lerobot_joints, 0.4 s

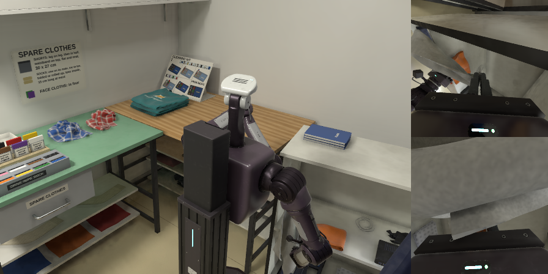R joints 13 27 -66 57 40 15 -39, 552 -161 454, 93 32 -16, 16 5 99, 25. L joints 107 -2 -124 114 -60 -48 110, 471 -56 700, 75 -20 -63, 64 1 77, 4. Torso joints 501. Base. Camera -871 -673 1661, 68 60 -43, 67 -74 2
{"right_j1.pos": 13.0, "right_j2.pos": 26.9, "right_j3.pos": -66.4, "right_j4.pos": 57.2, "right_j5.pos": 40.1, "right_j6.pos": 14.8, "right_j7.pos": -39.3, "right_grip.pos": 23, "left_j1.pos": 107.4, "left_j2.pos": -1.9, "left_j3.pos": -123.7, "left_j4.pos": 113.9, "left_j5.pos": -60.0, "left_j6.pos": -47.9, "left_j7.pos": 110.1, "left_grip.pos": 4, "t1.pos": 500.5, "forward.pos": 0.0, "left.pos": 0.0, "turn_left.pos": 0.0}

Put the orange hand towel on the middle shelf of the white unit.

{"right_j1.pos": 8.6, "right_j2.pos": 29.3, "right_j3.pos": -66.3, "right_j4.pos": 60.1, "right_j5.pos": 44.3, "right_j6.pos": 17.7, "right_j7.pos": -39.3, "right_grip.pos": 23, "left_j1.pos": 107.3, "left_j2.pos": -1.9, "left_j3.pos": -123.8, "left_j4.pos": 113.9, "left_j5.pos": -60.0, "left_j6.pos": -48.1, "left_j7.pos": 110.2, "left_grip.pos": 2, "t1.pos": 500.6, "forward.pos": -0.1, "left.pos": 0.0, "turn_left.pos": 0.0}
